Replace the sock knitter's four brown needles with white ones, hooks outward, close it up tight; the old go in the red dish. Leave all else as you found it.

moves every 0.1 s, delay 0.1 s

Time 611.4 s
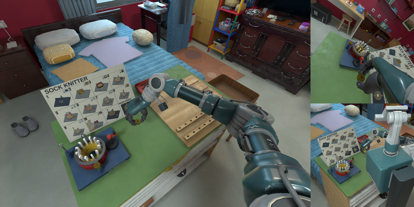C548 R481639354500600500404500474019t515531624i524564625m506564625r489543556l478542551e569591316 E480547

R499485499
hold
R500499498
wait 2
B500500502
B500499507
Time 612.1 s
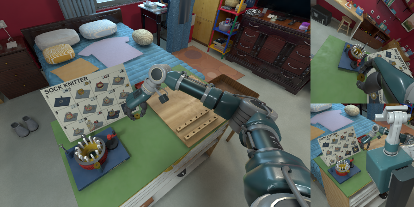C548 R481634354500600500404500474019t515531624i524564625m506564625r489543556l478542551e569590317 E480547

B499498516
B498498525
B498498534
B498497541
B497496549
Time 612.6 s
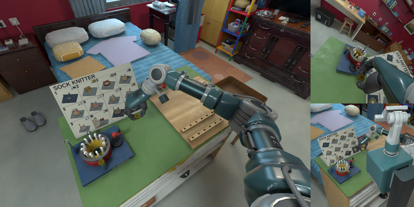C548 R481634354500600500404500474019t515531624i524564625m506564625r489543556l478542551e569590317 E480547

B497496556
B496495563
B496495569
B496494575
B496494580
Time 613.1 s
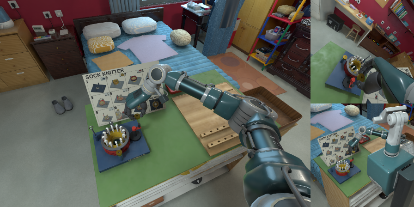C548 R481634354500600500404500474019t515531624i524564625m506564625r489543556l478542551e566590318 E480547

B496494583
B495494586
B495493588
B495493590
Rt500515495i499491497 B495493590
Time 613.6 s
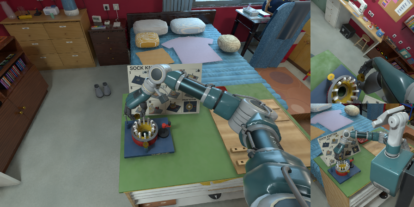C548 R481634354500600500404500474018t515531624i524564625m506564625r489543556l478542551e566590318 E480547

B495493590
B495493589
B496493587
B496494584
B496494580
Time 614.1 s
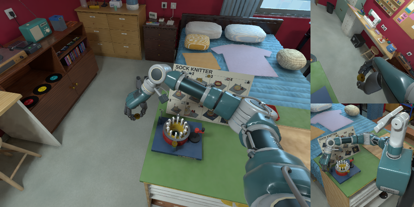C548 R481634354500600500404500474018t514531624i524564625m506564625r489543556l478542551e566590318 E480547

B496494575
B496495570
B496495564
B496496558
B497496550
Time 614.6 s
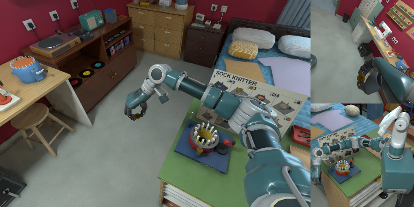C548 R481634354500600500404500474018t514531624i524564625m506564625r489543556l478542551e568590318 E480547

B498497543
Rt503515495 B498497534
B498498526
B499499517
B500500509
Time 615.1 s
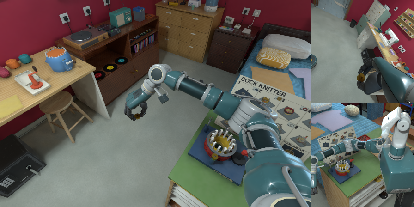C548 R481634354500600500404500474018t515531624i524564625m506564625r489543556l478542551e569590317 E480547

hold
hold
hold
E496500
E478502
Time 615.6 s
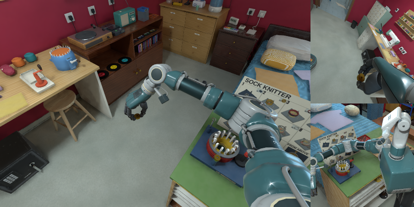C548 R481634354500600500404500474018t515531624i524564625m506564625r489543556l478542551e569590317 E480547

E447503
E411505
E381507
E364508
E364508
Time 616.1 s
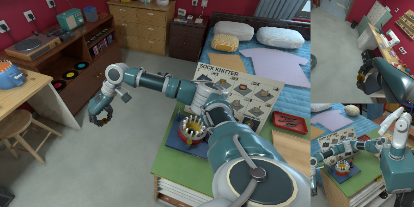C549 R431633336500600500423500436018t515531624i524564625m506564625r489543556l478542551e527589338 E456549

E381507
E414505
hold
hold
hold
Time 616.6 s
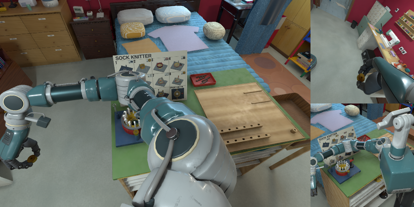C550 R394633298500600500457500410018t515531624i524564625m506564625r489543556l478542551e480589340 E431550

hold
hold
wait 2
R511500511
R522500525
R532501540500501500500
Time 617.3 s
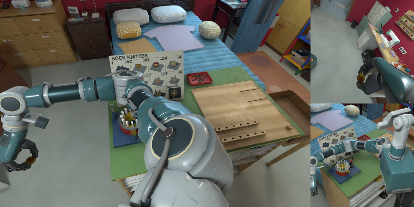C550 R397633301500600500458500409018t515531624i524564625m506564625r489543556l478542551e483588342 E430550

R536500546500501500500
R537500550500501500500
R536499551500501500500
R534499552t501515496i498491497e534485511
R532498553501501499500e530483509
